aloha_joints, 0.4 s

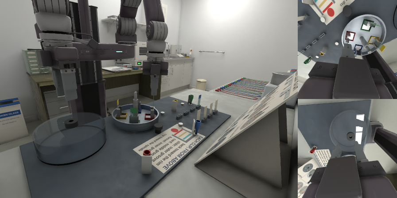R joints 14 16 40 101 -1 23 70, 384 -272 1001, 0 0 -100, -99 -11 0, 43. L joints -22 40 24 90 0 27 -23, 440 32 960, -1 0 -100, -71 -70 1, 0. Torso joints 825. Base. Camera 815 -388 1129, -65 68 -34, 71 70 3
[-0.389, 0.690, 0.417, 1.573, 0.008, 0.464, -0.410, 0.00, 0.247, 0.283, 0.690, 1.768, -0.010, 0.398, 1.220, 0.46, 0.825, 0.000, 0.000, 0.000]

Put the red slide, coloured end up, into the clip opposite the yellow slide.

[-0.388, 0.714, 0.425, 1.560, 0.008, 0.445, -0.412, 0.00, 0.248, 0.283, 0.690, 1.768, -0.010, 0.398, 1.220, 0.46, 0.825, 0.000, 0.000, 0.000]
